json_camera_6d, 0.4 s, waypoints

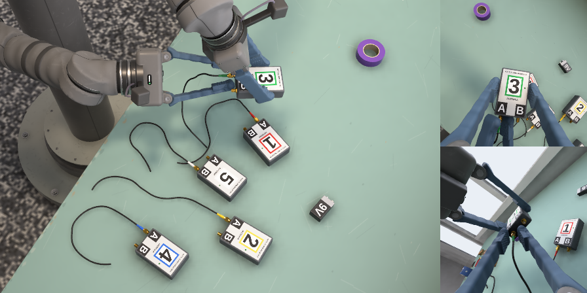R 12 -129 1078, 99 -3 11, 0 96 30, 16. L 74 -122 1067, 42 36 83, 8 90 -43, 53. Camera 1081, 1 -44 -90
{"right": {"position": [0.012, -0.129, 1.078], "rotation": [0.110, 0.294, -0.949, -0.001, 0.955, 0.296], "gripper": 0.016}, "left": {"position": [0.074, -0.122, 1.067], "rotation": [0.905, -0.245, -0.347, 0.077, 0.898, -0.432], "gripper": 0.053}}

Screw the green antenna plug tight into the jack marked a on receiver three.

{"right": {"position": [-0.010, -0.130, 1.072], "rotation": [0.118, 0.251, -0.961, 0.004, 0.968, 0.253], "gripper": 0.016}, "left": {"position": [0.074, -0.122, 1.067], "rotation": [0.906, -0.244, -0.346, 0.077, 0.899, -0.432], "gripper": 0.044}}
